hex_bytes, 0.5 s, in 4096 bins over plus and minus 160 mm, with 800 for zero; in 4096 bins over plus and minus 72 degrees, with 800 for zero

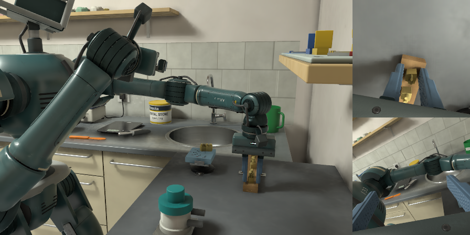R -88 18 683, 6 7 100, 97 23 -7, 110. L 208 346 781, -1 100 0, -96 -1 28, 25. Base. Camera 384, 0 22 98, 100 1 0

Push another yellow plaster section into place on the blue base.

800800800800800800000800800800800800800FFF800800800
